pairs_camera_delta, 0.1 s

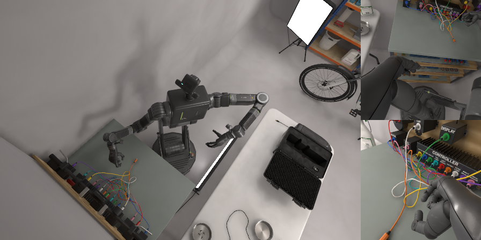R -434 317 1608, 39 54 75, -22 84 -49, 9, tips 18 30 107, 18 65 107, 7 43 74, -10 40 66, -22 39 60. L 232 135 1639, -65 -15 75, 46 -86 23, 96, tips 15 12 123, 21 -106 124, 4 -106 125, -13 -107 122, -28 -104 102. Base. Camera 1720, 13 -47 -87

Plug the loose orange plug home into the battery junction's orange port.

R: position x=+14 y=+0 z=+18 rotation rx=+2.1 ry=-8.0 rz=-14.8 grip=+1 thumb thumb_x=+0 thumb_y=+0 thumb_z=+0 index index_x=+0 index_y=+0 index_z=+1 middle middle_x=+0 middle_y=+1 middle_z=+1 ring ring_x=+0 ring_y=+0 ring_z=+0 little little_x=+0 little_y=+0 little_z=+0 | L: position x=+0 y=+0 z=+0 rotation rx=+0.1 ry=+0.0 rz=+0.0
